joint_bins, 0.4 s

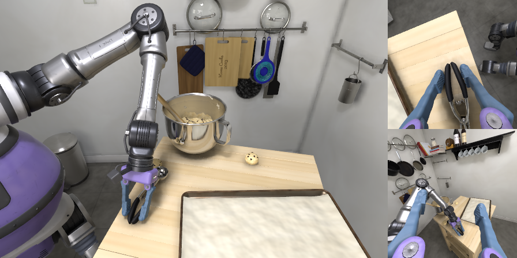R joints 82 11 -29 127 -111 72 58, 321 47 501, 28 96 -7, 87 -28 -41, 100. L joints -38 122 8 129 -75 20 -25, 382 271 23, 22 -44 -87, -90 -45 0, 33. Torso joints 204. Camera 771 105 551, -58 59 -56, 72 70 -1

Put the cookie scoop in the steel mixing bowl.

128 128 128 128 128 128 128 255 143 122 127 131 136 141 123 68 128
